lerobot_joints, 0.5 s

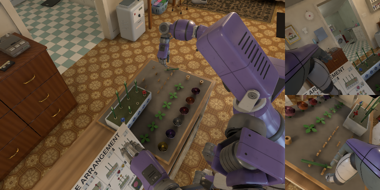R joints 124 46 -102 45 125 -91 -90, 562 -366 64, -14 -18 -97, 0 98 -18, 11, tips 15 29 124, 15 66 126, 7 44 74, -10 40 66. L joints 136 117 -59 127 123 -63 -1, 343 350 352, 40 -26 -88, -83 29 -47, 96, tips 15 12 123, 21 -106 124, 4 -106 125, -13 -107 122. Torso joints 336. Base. Camera 223 503 909, 33 -52 -78, -88 -46 -7
{"right_j1.pos": 124.4, "right_j2.pos": 45.9, "right_j3.pos": -102.4, "right_j4.pos": 44.8, "right_j5.pos": 125.4, "right_j6.pos": -91.1, "right_j7.pos": -90.0, "right_grip.pos": 11, "right_thumb_x.pos": 15.1, "right_thumb_y.pos": 29.2, "right_thumb_z.pos": 124.1, "right_index_x.pos": 15.1, "right_index_y.pos": 66.3, "right_index_z.pos": 125.7, "right_middle_x.pos": 6.6, "right_middle_y.pos": 43.5, "right_middle_z.pos": 74.1, "right_ring_x.pos": -9.7, "right_ring_y.pos": 40.0, "right_ring_z.pos": 66.0, "left_j1.pos": 136.0, "left_j2.pos": 116.7, "left_j3.pos": -58.7, "left_j4.pos": 126.6, "left_j5.pos": 123.0, "left_j6.pos": -62.7, "left_j7.pos": -1.4, "left_grip.pos": 100, "left_thumb_x.pos": 15.0, "left_thumb_y.pos": 12.0, "left_thumb_z.pos": 123.1, "left_index_x.pos": 21.1, "left_index_y.pos": -105.7, "left_index_z.pos": 124.2, "left_middle_x.pos": 4.0, "left_middle_y.pos": -106.2, "left_middle_z.pos": 125.3, "left_ring_x.pos": -12.5, "left_ring_y.pos": -106.9, "left_ring_z.pos": 121.5, "t1.pos": 336.3, "forward.pos": 0.0, "left.pos": 0.0, "turn_left.pos": 0.0}

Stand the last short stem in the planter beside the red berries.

{"right_j1.pos": 119.1, "right_j2.pos": 38.7, "right_j3.pos": -102.1, "right_j4.pos": 33.3, "right_j5.pos": 125.8, "right_j6.pos": -104.7, "right_j7.pos": -102.0, "right_grip.pos": 10, "right_thumb_x.pos": 15.1, "right_thumb_y.pos": 30.1, "right_thumb_z.pos": 124.6, "right_index_x.pos": 14.9, "right_index_y.pos": 65.3, "right_index_z.pos": 126.2, "right_middle_x.pos": 5.6, "right_middle_y.pos": 43.5, "right_middle_z.pos": 74.2, "right_ring_x.pos": -10.7, "right_ring_y.pos": 40.0, "right_ring_z.pos": 66.1, "left_j1.pos": 136.0, "left_j2.pos": 116.7, "left_j3.pos": -58.7, "left_j4.pos": 126.6, "left_j5.pos": 123.0, "left_j6.pos": -62.7, "left_j7.pos": -1.4, "left_grip.pos": 100, "left_thumb_x.pos": 15.0, "left_thumb_y.pos": 12.0, "left_thumb_z.pos": 123.1, "left_index_x.pos": 21.1, "left_index_y.pos": -105.7, "left_index_z.pos": 124.2, "left_middle_x.pos": 4.0, "left_middle_y.pos": -106.2, "left_middle_z.pos": 125.3, "left_ring_x.pos": -12.6, "left_ring_y.pos": -106.9, "left_ring_z.pos": 121.5, "t1.pos": 336.3, "forward.pos": 0.0, "left.pos": 0.0, "turn_left.pos": 0.0}
